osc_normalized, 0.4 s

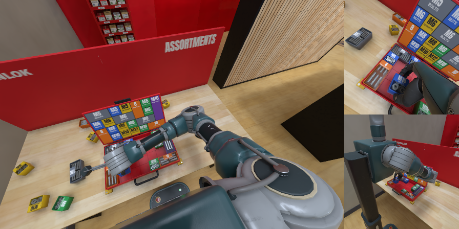R 307 163 102, -30 15 -94, 95 9 -29, 48, tips 15 15 124, 24 78 125, 7 78 125, -10 42 56, -22 41 51. Base. Head -20 55. Camera 121 -25 712, 54 -19 -82, -34 -94 0

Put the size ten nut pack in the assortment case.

[-0.047, 0.082, -0.020, 0.002, 0.026, -0.072, 0.31, 0.000, 0.000, 0.000, 0.000, 0.000, 0.000, 0.000, 0.000, 0.000, 0.000, 0.000, 0.000, 0.000, 0.000, 0.000, 0.000, 0.000, 0.000, 0.000, 0.000]
